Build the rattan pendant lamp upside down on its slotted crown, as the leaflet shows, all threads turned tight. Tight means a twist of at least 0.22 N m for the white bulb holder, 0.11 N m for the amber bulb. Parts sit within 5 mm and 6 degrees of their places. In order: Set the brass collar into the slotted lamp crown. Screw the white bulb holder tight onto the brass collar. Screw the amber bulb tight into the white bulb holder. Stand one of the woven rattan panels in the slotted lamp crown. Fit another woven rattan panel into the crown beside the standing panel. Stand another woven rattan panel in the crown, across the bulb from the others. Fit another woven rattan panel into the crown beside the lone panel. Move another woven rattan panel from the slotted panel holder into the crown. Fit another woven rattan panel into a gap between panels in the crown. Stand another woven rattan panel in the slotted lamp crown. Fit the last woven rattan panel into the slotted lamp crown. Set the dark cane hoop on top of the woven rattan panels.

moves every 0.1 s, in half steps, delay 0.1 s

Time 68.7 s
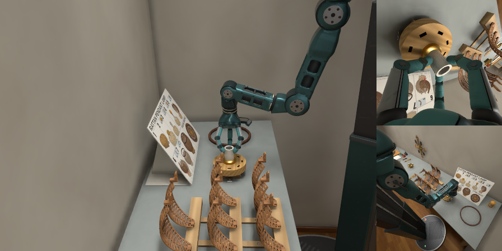C527 R528689570478581446471442424034t500475651i523513652m478513652e600643568

R509498489498612501500
R506498487496610501500i467482479m534481478
R504498486496608501500i467483479m533482478
R500498487496606501500i467483479m534482478
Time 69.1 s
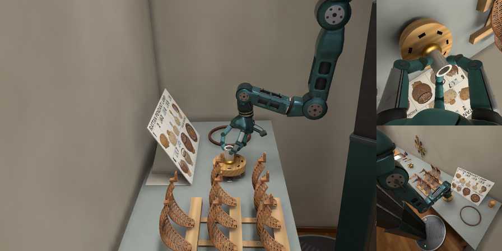C527 R529689569445581479425442470034t500476651i522513652m478513652e612644564

R498498488499604503500i467483478m534481477
R496496489499604503500i467483478m534482477
R494496489499604503500i467483478m534482477
R491498490499608503500t500523489i467483478m534482477
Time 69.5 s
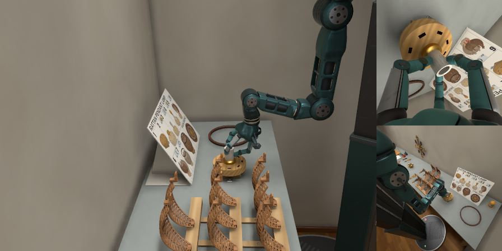C527 R529689568446581523425441530034t500476651i522513652m478513652e611644563

R489498491499612504500i466483478m534482477
R487498494499616504500i467483479m534482477
R486498496499616503500i466483478m534482477
R485498500499614503500i466483478m534482477
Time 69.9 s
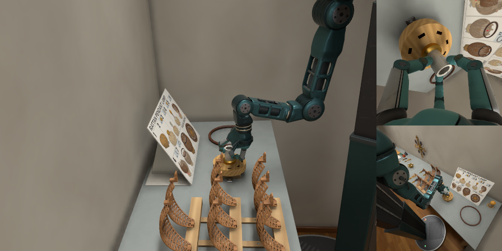C527 R528689567474581553464441572034t500476651i523513652m478513652e601643561

R486498502501614502500i466483478m534482477
R487496506501616502500i466484478m534482477
R490496507503614501500i466484478m534482477
R490498509503610501500i466484478m534482477
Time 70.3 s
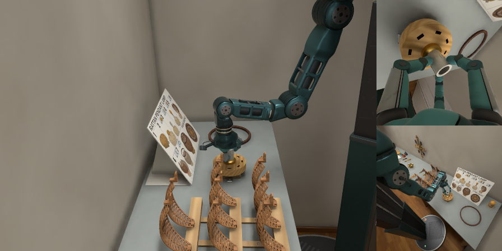C527 R527689567528581551538442572034t500475651i522513652m478513652e581637559

R493498511503602501500i466484478m534482477
R497496509503588501500i466484478m535482477
R499496509502570499500i466484478m535482477
R500498506500550500500i466484478m535482477
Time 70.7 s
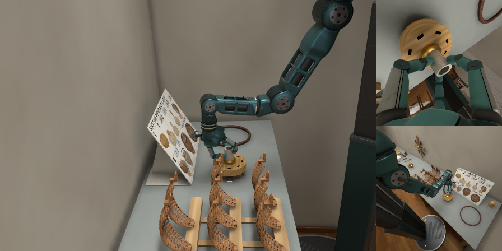C527 R526689567553581525573442535034t500475651i522513652m478513652e575633562

R501496504502532499500i466484478m535482477
R501496502502516499500i466484478m535482476
Ri466484478m535482477
Ri465484478m535482477
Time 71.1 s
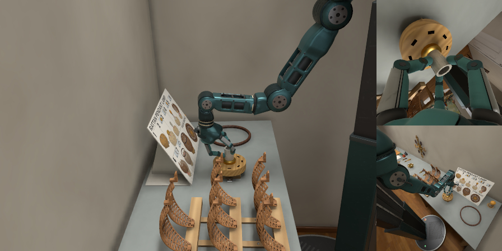C527 R526689568557581509580442514034t500476651i523513652m478513652e573633564

Ri465484478m535483476
Rt500518492i473488485m528486484
Rt500506498i490496496m510495496
Rt500499500i501500500m499500500
R503496501502498499500t500499500
R503498501500496500500t500499500i501501500m499501500
R502500499499488498500t500499500i501501500m499501500
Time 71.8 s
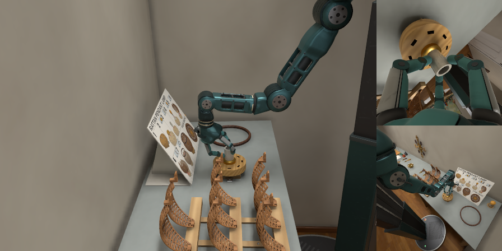C527 R526689568557582511580442514039t500472652i524514653m476514653e574633564

R501500497499478498500t500496500i504503500m495503500
R503500495502460499500t500494500m494503499
R505500494500442500500t500494500
R506500492500422500500t500498501m498501500
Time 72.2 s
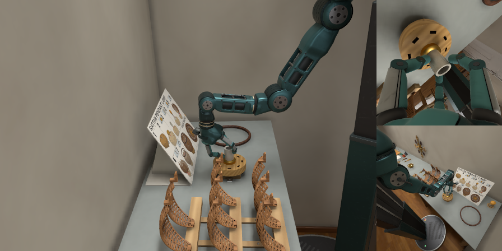C527 R526689568554581523575442531049t500468652i528516653m472516653e575634562

R508500491500406500500
R510500493500394500500t500501500m501500500
R511500494500388500500
R511500496502386499500
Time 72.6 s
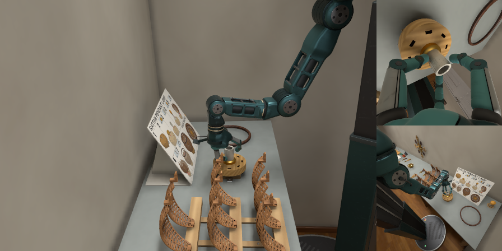C527 R527689567531581550544442568051t500467653i529517653m470517653e582637559

R513500500502386499500
R511500503501386497500
R510502505499386498500
R508502506500386500500
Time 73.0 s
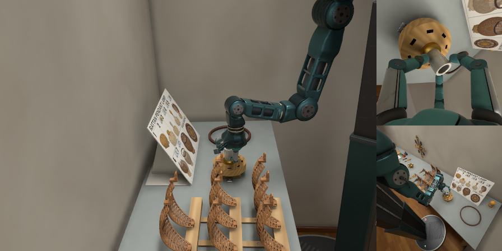C527 R528689567478581555470441575050t500467652i529517653m471517652e602643561

R507500508502386499500
R505500509502390499500
R503500510502394499500
R501500508502396499500
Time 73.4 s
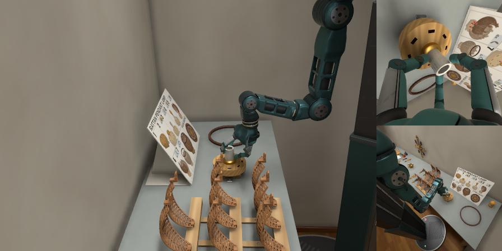C527 R529689568447581527428441537050t500467652i529517653m471517652e612644563

R499500509502394499500
R497500509500394500500
R495500510500392500500
R492500509502390499500
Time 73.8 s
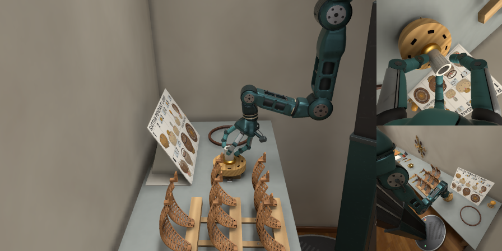C527 R529689569443580483423441476050t500467652i529517653m471517652e612644564

R492500507502386499500
R491500505502386499500
R490500503502386499500
R490500501502388499500
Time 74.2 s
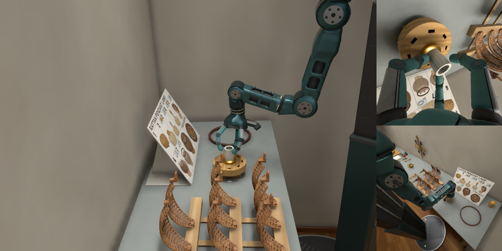C527 R528689569480581444473441424050t500467652i529517653m471517652e595641570

R489500499502392499500
R491498499501404502500t500505500i494497500m505497500
R495498497501420502500t500511500i490494500m509495500
R497500497500440500500t500503499i495497498m504498499
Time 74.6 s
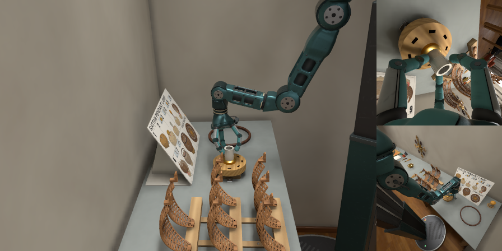C527 R527689569519581444526441423049t500468652i528516653m472516652e584638572

R497500497500458500500t500511496i485491493m514492494
R499500498501476502500t500520490i474485484m525486486
R499498498501490502500t500526487i468482479m530483481
R500498500500498500500t500524488i469482480
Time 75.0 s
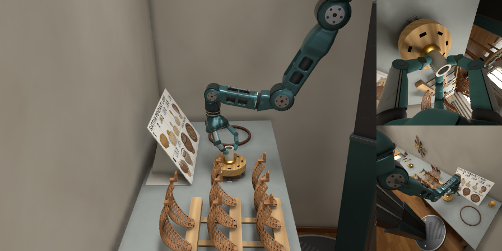C527 R527689569536581454551442436036t500474651i523513652m477513651e580636571

hold
Rt500522490
hold
hold
R500498500500512500500
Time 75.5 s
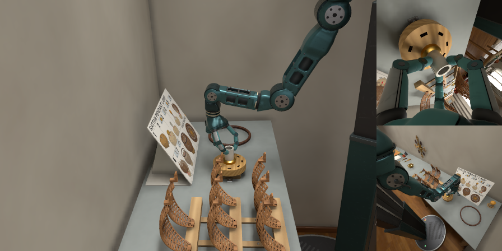C527 R527689569536581455551442436035t500475650i522513652m477513651e580636571

R503498501500524500500
R504498501498542501500
R507498502497560499500
R509498501497580499500
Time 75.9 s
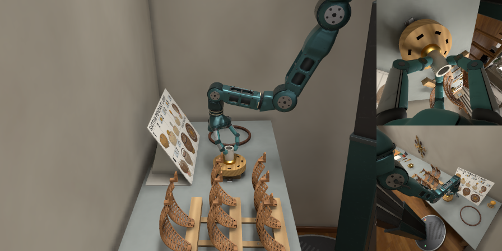C527 R527689569525582448536442427035t500475651i522513652m477513651e582637571

R511498501497596499500
R512498498498606501500
R511498496498612501500
R510498493498614501500
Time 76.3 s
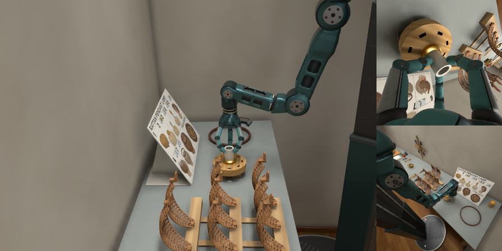C527 R528689569478581446471442424035t500475650i522513652m477513651e599642569

R508498491498614501500
R507498489496612501500
R505498490496610501500
R503498489496608501500
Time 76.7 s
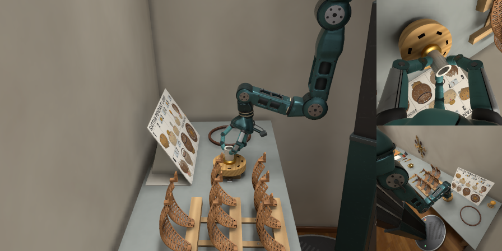C527 R529689569447581474428441462035t500475650i522513652m477513651e609644565

R501498489498606501500
R497498490499604503500
R495498491499604503500
R493498492499606503500
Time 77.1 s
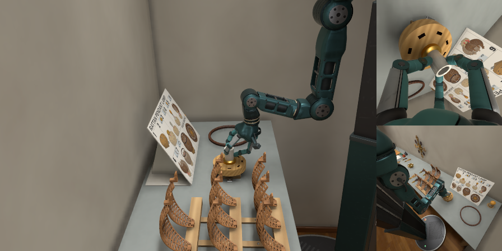C527 R529689567446581523425441531035t500475650i522513652m477513651e612644563

R491498492499610503500t500521490i469483481m530483481
R489498493499614503500
R488498495499616503500
R489498497501616502500
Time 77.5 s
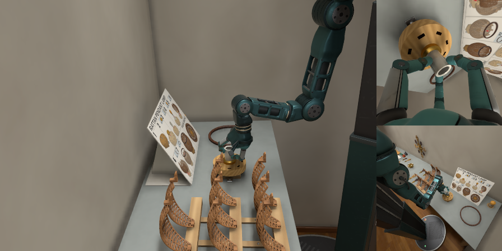C527 R528689567480581555472441576035t500475650i522513652m477513651e599642560

R487498500501616502500i469484481m530483481
R489498504501616502500
R489498506501616502500
R492498507503614501500i469484480m531483480
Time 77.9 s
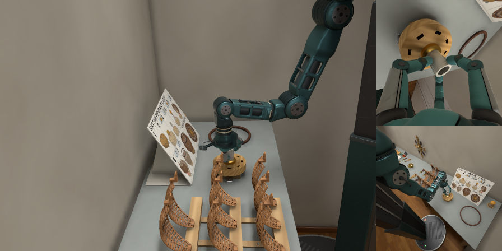C527 R527689567522581554529442576035t500475650i522513652m477513652e586639559

R494496508503610501500i469484480m531483480
R494496508503598501500i469484480m531483480
R496498508503582501500i469484480m531484480
R497498505503562501500i469484481m531483480
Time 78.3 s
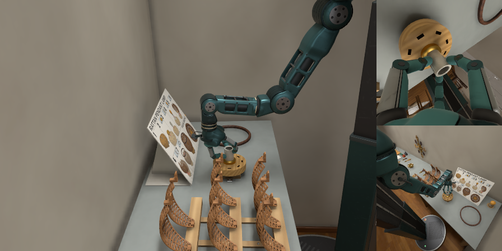C527 R526689568553581525573442536035t500475650i521512651m476514652e576634561

R501498502502544499500t500519491i471485482m533482478
R504496501504528499500t500517492i471485482m534482477
Rt500515493i471486483m535481476
R507496496501506497500i472487484m535481477
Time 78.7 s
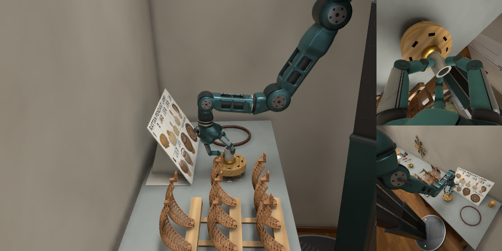C527 R525689569557582511580442515032t500479649i520511650m475515653e573633564

Rt500514494i472487484m534482478
Ri472488484m535482477
Rt500507498i485494494m519490491
Rt500500499i499500500m501500500
Rt500499500i501500500m499500500
Rt500499500i501501500m499500500
